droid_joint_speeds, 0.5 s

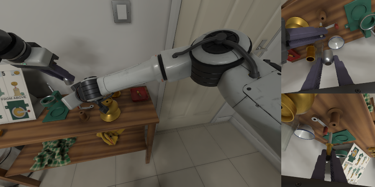R joints 106 -12 -114 78 -124 29 -108, 530 283 150, 51 65 -57, -79 61 0, 12. L joints -40 121 53 108 95 -60 36, 555 288 249, 56 -11 -82, 18 98 0, 32. Torso joints 283. Camera 155 -5 482, 76 -5 -65, -6 -100 0

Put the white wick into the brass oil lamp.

[0.28, 0.56, -0.08, 0.47, 0.29, -0.23, -0.33, 0.93, 0.00, 0.00, 0.00, 0.00, 0.00, 0.00, 0.00, 0.84, 0.001]
